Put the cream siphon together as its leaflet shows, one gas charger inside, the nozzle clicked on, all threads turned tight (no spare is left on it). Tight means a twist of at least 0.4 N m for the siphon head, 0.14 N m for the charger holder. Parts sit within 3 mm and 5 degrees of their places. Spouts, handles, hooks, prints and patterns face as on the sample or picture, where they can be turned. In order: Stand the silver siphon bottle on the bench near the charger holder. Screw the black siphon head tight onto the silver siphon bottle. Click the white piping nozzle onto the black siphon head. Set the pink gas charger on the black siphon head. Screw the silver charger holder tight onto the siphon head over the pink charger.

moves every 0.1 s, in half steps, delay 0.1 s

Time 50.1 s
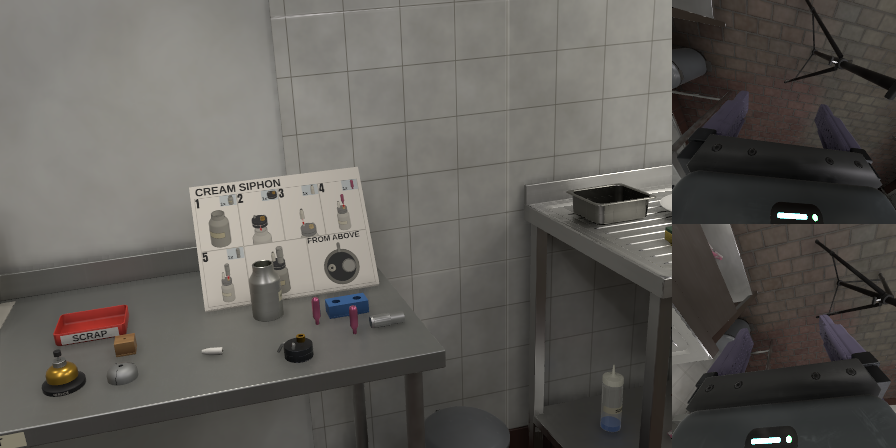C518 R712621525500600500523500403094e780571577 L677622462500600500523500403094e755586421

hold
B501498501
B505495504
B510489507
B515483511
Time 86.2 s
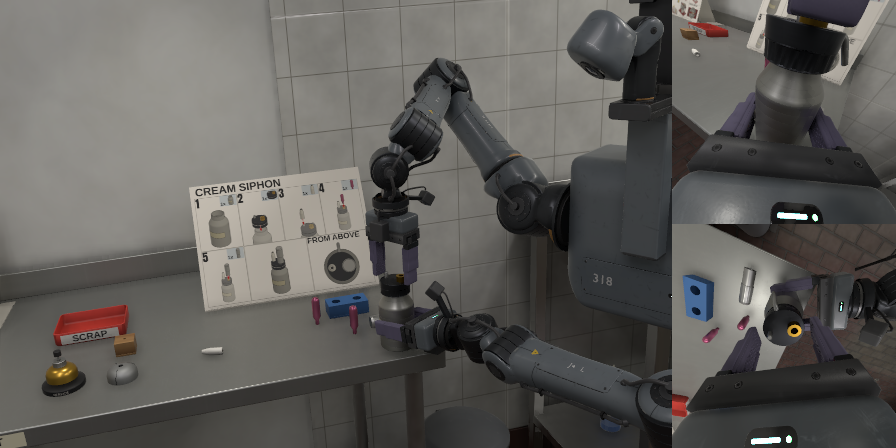C518 R519629552500600500577500436070e553547618 L516653555432514572573500568070e603638440

R500500500500394500500e513488493
R500502500499394498500
R500500500499394498500e494510505
R500500500500394500500
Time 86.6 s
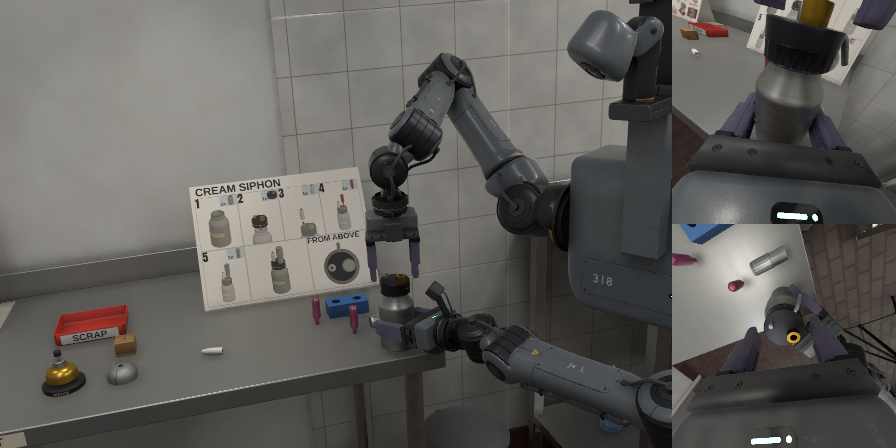C518 R519629552501600501599499512070e556545617 L516653555433514572573500568070e603638440

R500500500500394500500
R501500502500394500500
R500500500499394498500
R500500500499394498500
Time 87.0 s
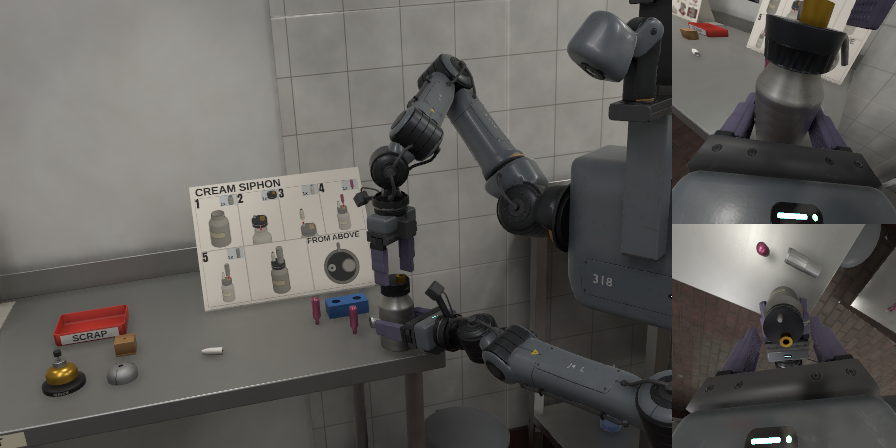C518 R519629552500600501559499581070e555545617 L516653555433514572573500568070e603639440

R498500501500394500500e492506503
R498500501500394500500e483514507
R499500498499394498500
R500500500500394500500
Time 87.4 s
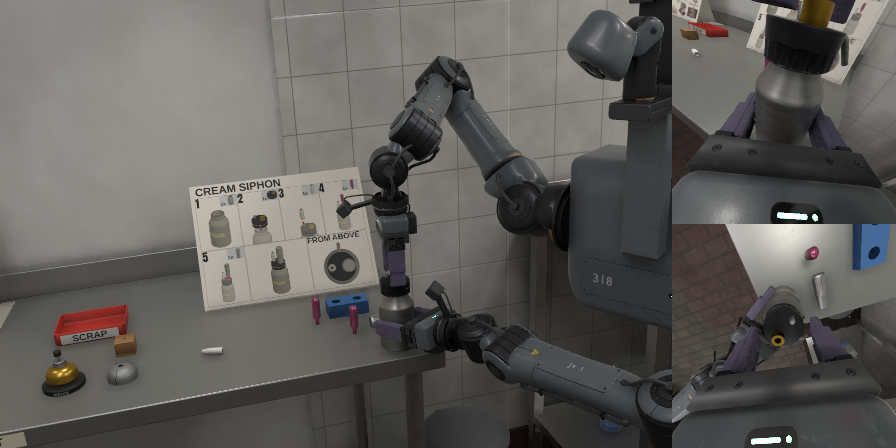C518 R519629552501600501481499598070e554546617 L516653555433514572573500568070e603638440

R500500500500394500500
R500502500500394500500
R500508500499394498500e492508503
R500514500499400498500e480520510
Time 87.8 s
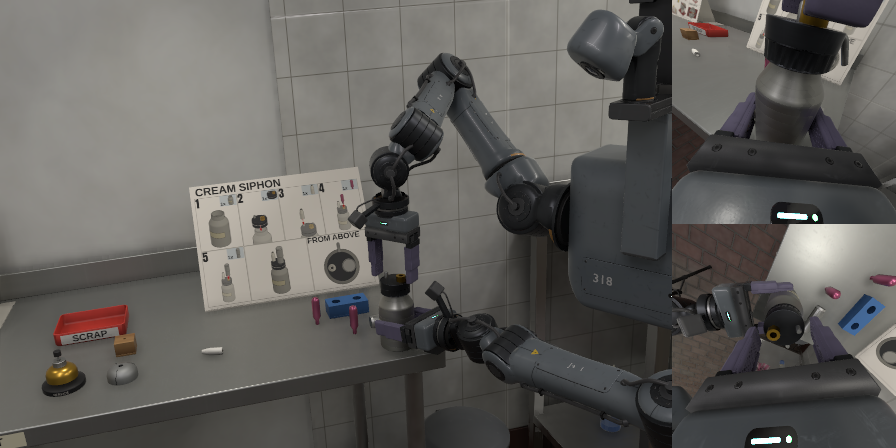C518 R519630552500600501415500553070e555545617 L516653555433514572573500568070e603638440

R498526501500426500500e479520505
R500532500500456500460
R500522500500480500460
R500506500500494500460
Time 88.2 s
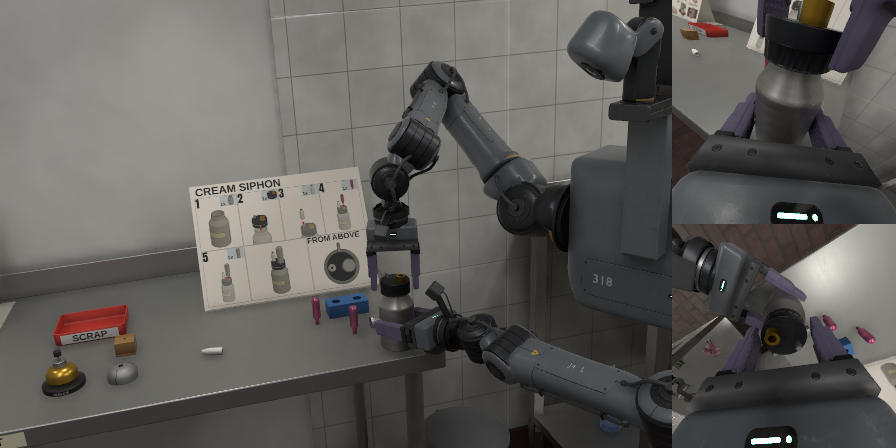C518 R519635552500600501400500507070e551549618 L516653555433514572573500568070e603639440

R500500500
R500500500500500500460
R500500500500500500490
R500500500500500500490
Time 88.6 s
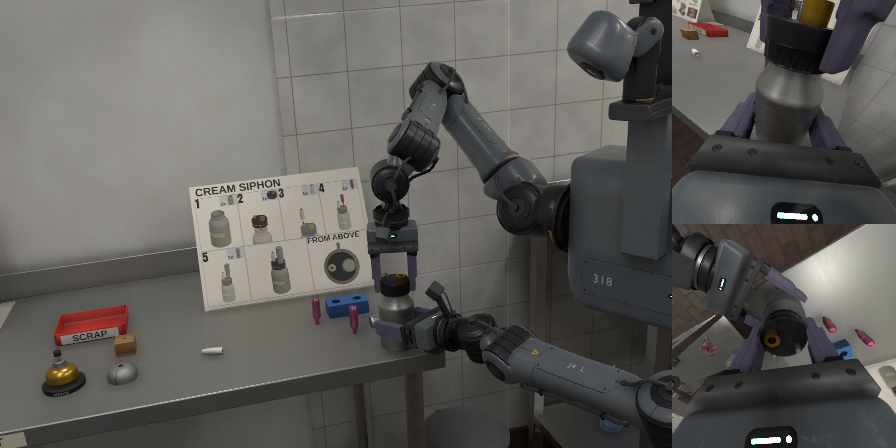C518 R519635552500600501400500506057e551549618 L516653555433514572573500568070e603639440

R500500500500500500490
hold
hold
hold
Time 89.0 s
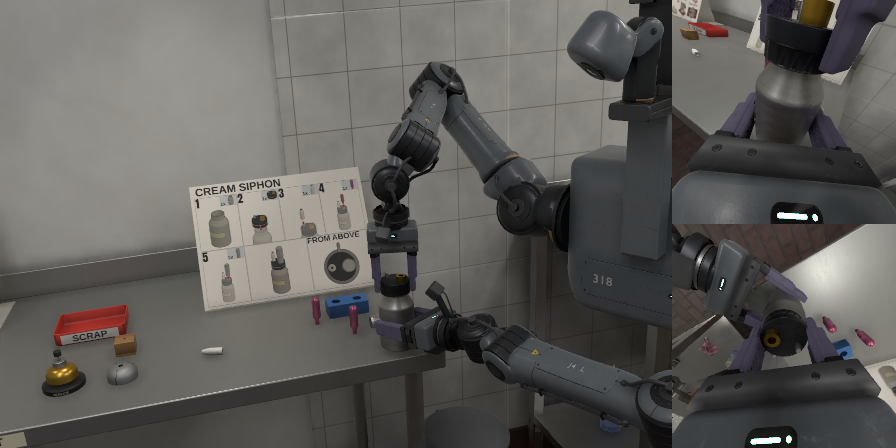C518 R519635552500600501400500506057e551549618 L516653555433514572573500568070e603639440

hold
hold
hold
hold
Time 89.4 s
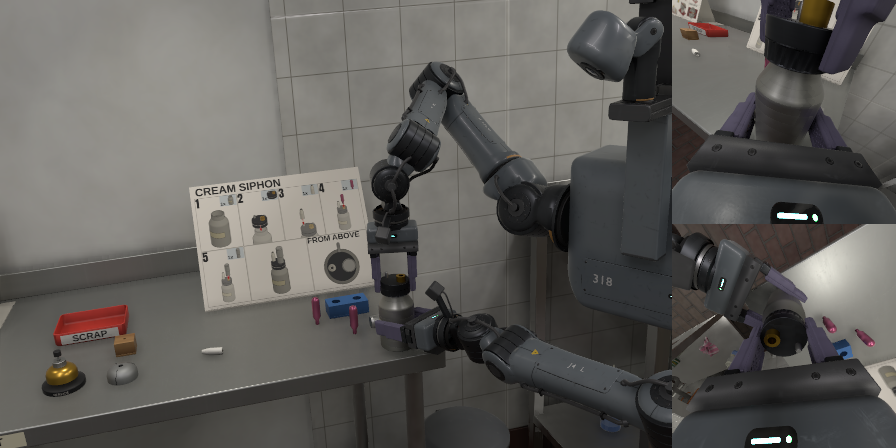C518 R519635552500600501400500506057e551549618 L516653555433514572573500568070e603639440

hold
R500500500500526500500
R500500500500556500500
R500500500500578500500
